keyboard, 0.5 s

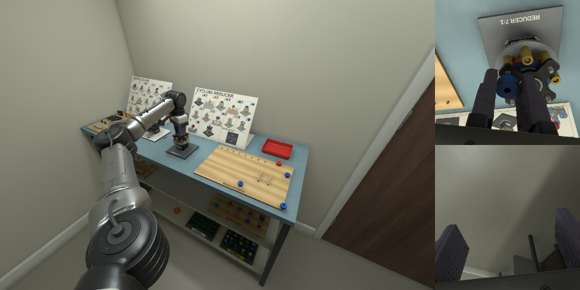R 261 289 -490, 0 100 0, 10 0 -99, 94. L -190 439 746, 0 100 0, -67 0 74, 24. Base. Head 84 35. Camera 581, 0 57 82, 100 0 0

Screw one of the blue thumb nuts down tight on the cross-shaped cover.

L> f5 e50 x5
